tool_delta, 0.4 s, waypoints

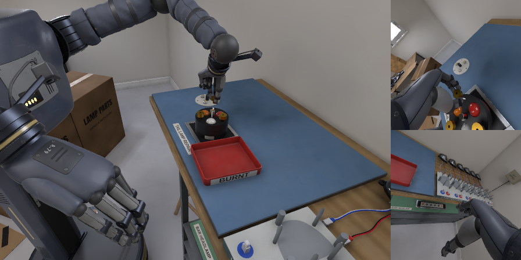R -132 290 194, 0 100 0, 98 0 -18, 96, tips 15 -12 123, 21 106 124, 4 106 125, -13 107 122, -28 104 102. L 70 370 696, 0 100 -1, 21 -1 -98, 17, tips 16 -30 124, 23 -62 126, 6 -63 125, -10 -43 56, -22 -42 51. Base. Camera 497, 1 59 81, 100 -1 0

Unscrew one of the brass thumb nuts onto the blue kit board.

R501499499500500500500 L511474496500499597485t500485496i499507498m500506498r500500500l501501501 B500500500
